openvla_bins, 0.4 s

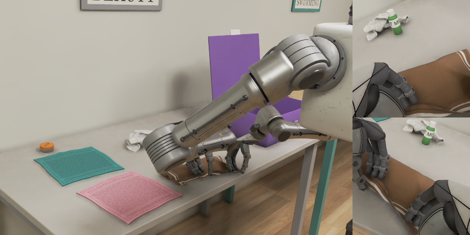R 232 196 1527, -11 99 -1, -70 -7 71, 32, tips 15 26 134, 25 75 135, 7 75 135, -11 75 131. L 108 198 1488, 26 90 34, 68 7 -73, 32, tips 15 -26 134, 25 -75 135, 6 -75 135, -11 -75 131. Base. Camera 667, 7 -95 -31

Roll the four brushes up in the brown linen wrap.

128 128 128 128 128 128 80 128 128 128 128 128 128 128 128 128 128 129 128 127 127 130 124 164 142 81 128 128 128 128 128 128 128 127 129 128 128 128 128 128 128
